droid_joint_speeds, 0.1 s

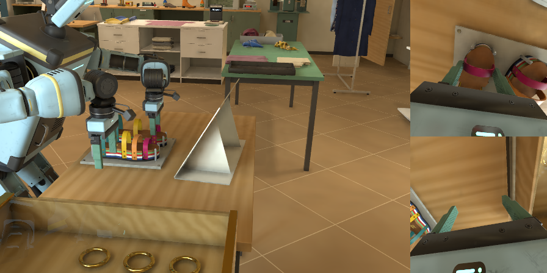R joints 124 75 -91 125 -85 93 -129, 397 -345 165, 1 0 -100, 0 -100 0, 101. L joints 102 37 -83 118 79 -98 81, 417 144 78, -1 6 -100, 1 -100 -6, 67. Torso joints 406. Base. Camera 803 -1374 636, -11 93 -35, 99 13 2

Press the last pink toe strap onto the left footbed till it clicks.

[0.00, -0.01, 0.00, 0.00, 0.00, 0.00, 0.00, 0.08, -0.02, 0.00, -0.01, -0.01, -0.03, 0.02, -0.01, 0.50, -0.001, 0.000, 0.000, 0.00]
